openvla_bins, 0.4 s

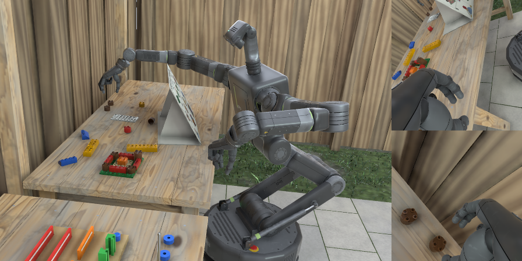R -465 -217 2129, -6 92 38, -98 3 -22, 56, tips 14 12 124, 24 82 125, 6 82 126, -10 40 66, -22 39 60. L 93 126 1326, -6 92 38, 54 35 -77, 28, tips 15 -25 124, 24 -68 125, 6 -68 125, -10 -40 66, -21 -39 60. Base. Camera 724, 6 -92 -38

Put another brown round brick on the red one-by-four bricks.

127 139 133 128 128 128 148 128 128 128 128 128 128 128 128 128 128 128 128 128 128 128 128 128 128 128 128 128 74 128 128 128 128 128 128 128 128 128 128 128 128 128 128 128 128 128 128
